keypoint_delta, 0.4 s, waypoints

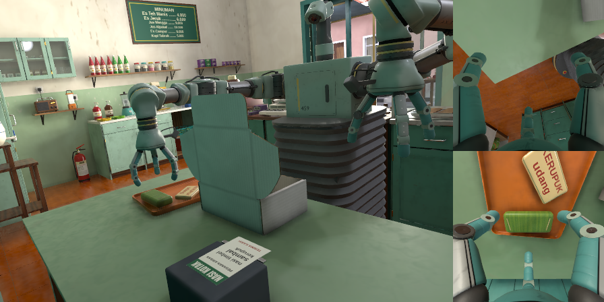R -248 263 919, 0 100 0, 18 0 -98, 106, tips 0 -61 147, 52 31 147, -52 31 147. L 310 146 590, 0 100 0, -68 0 73, 142, tips 0 82 147, 71 -41 147, -71 -41 147. Base. Camera 350, -2 22 97, 99 11 0

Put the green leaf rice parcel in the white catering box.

R501521500502500488498500511t500508500i496497500m504497500 L500500500500500500500500500 B500500500
